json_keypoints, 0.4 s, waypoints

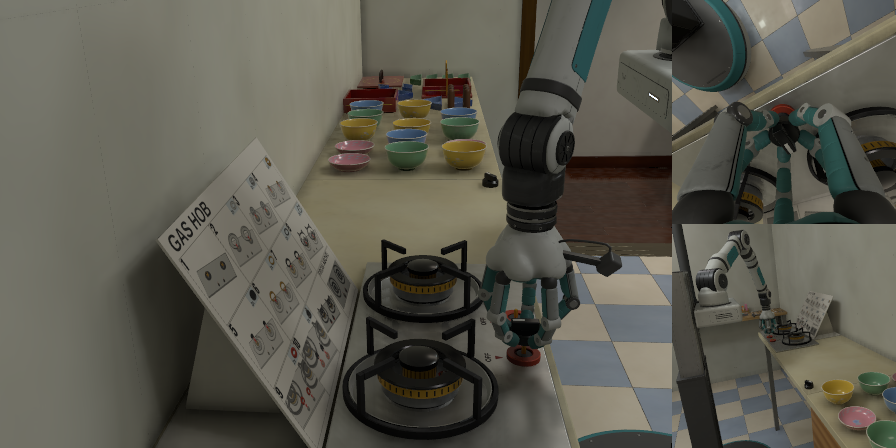R 383 430 54, 0 -1 -100, 99 12 0, 31, tips 0 -23 145, 23 -8 145, 15 19 145, -14 19 145, -22 -8 145. Base. Camera 505 1265 521, 13 -93 -35, -99 -13 -4
{"arm": {"points": [383.0, 431.0, 174.1, 357.5, 426.7, 54.2, 408.2, 432.6, 54.1], "thumb": [0.0, -23.3, 144.9], "index": [22.5, -7.6, 145.2], "middle": [14.9, 18.8, 145.2], "ring": [-13.7, 18.8, 144.7], "little": [-21.8, -7.5, 144.5]}, "base": [0.0, 0.0, 0.000]}

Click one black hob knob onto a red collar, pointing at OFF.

{"arm": {"points": [383.2, 429.1, 174.0, 365.0, 425.6, 54.0, 401.3, 429.9, 53.9], "thumb": [0.0, -8.2, 136.8], "index": [0.0, 0.4, 131.8], "middle": [2.6, -2.9, 131.2], "ring": [-0.7, 1.6, 133.2], "little": [-2.7, -0.7, 134.4]}, "base": [0.0, 0.1, 0.000]}
